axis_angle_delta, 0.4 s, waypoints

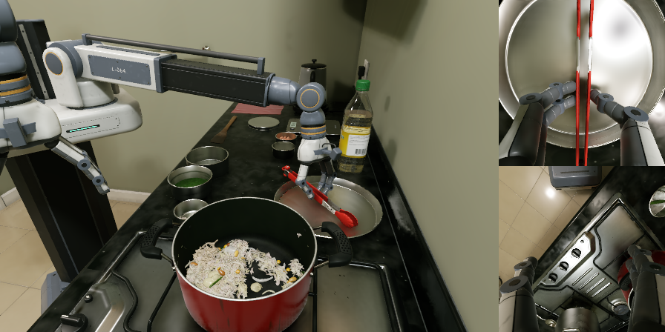R 604 40 1075, 0 0 -100, 0 100 0, 126, tips 0 -75 146, 12 74 147, -12 74 147. L 637 586 895, 21 -2 -98, -8 -100 0, 16, tips 0 19 144, 12 -15 146, -12 -14 146. Camera 1073 103 1318, -74 47 -48, 55 84 -2

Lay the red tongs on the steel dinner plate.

right position: 0.0 0.0 0.0; rotation: 0.62 -0.78 0.02 0.1
left position: 0.0 0.0 0.1; gripper: 2.1; thumb: 0.0 0.3 0.0; index: 0.0 -0.3 0.1; middle: 0.0 -0.3 0.1
